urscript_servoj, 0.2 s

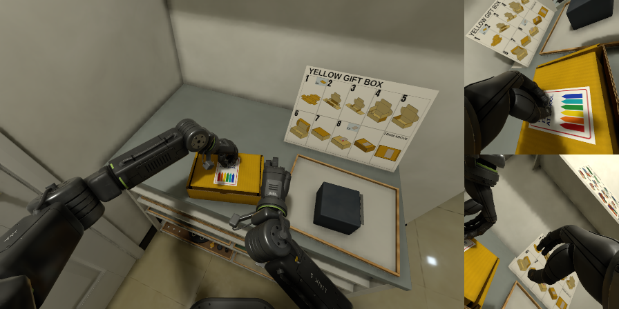R joints -6 15 -43 129 -63 -68 54, 442 -104 948, 67 -23 -70, 70 -8 70, 36, tips 13 15 104, 20 63 105, 5 63 106, -8 34 56, -18 33 50. L joints 50 25 -64 84 61 -55 -12, 544 15 856, 1 0 -100, -49 87 0, 8, tips 13 -29 104, 17 -51 106, 3 -50 105, -11 -50 102, -23 -51 92. Torso joints 756. Base. Camera 129 0 1420, 63 0 -78, 0 -100 0
servoj([-0.1033, 0.2617, -0.7510, 2.2460, -1.0952, -1.1805, 0.9391]) # right
rq_move(143) # right
set_thumb([0.013, 0.015, 0.104]) # right
set_index([0.020, 0.063, 0.105]) # right
set_middle([0.005, 0.063, 0.106]) # right
set_ring([-0.008, 0.034, 0.056]) # right
set_little([-0.018, 0.033, 0.050]) # right
servoj([0.8773, 0.4356, -1.1229, 1.4724, 1.0637, -0.9638, -0.2102]) # left
rq_move(229) # left
set_thumb([0.013, -0.029, 0.104]) # left
set_index([0.017, -0.051, 0.106]) # left
set_middle([0.003, -0.050, 0.105]) # left
set_ring([-0.011, -0.050, 0.102]) # left
set_little([-0.023, -0.051, 0.092]) # left
set_torso([0.756])
set_base([0.000, 0.000, 0.0000])

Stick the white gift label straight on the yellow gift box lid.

servoj([-0.1133, 0.2858, -0.7223, 2.2789, -1.0719, -1.1775, 0.9235]) # right
set_little([-0.017, 0.033, 0.050]) # right
servoj([0.8453, 0.4501, -1.1302, 1.4924, 1.0468, -0.9446, -0.2031]) # left
rq_move(232) # left
set_index([0.017, -0.049, 0.105]) # left
set_ring([-0.011, -0.051, 0.102]) # left
set_base([0.000, 0.000, -0.0006])
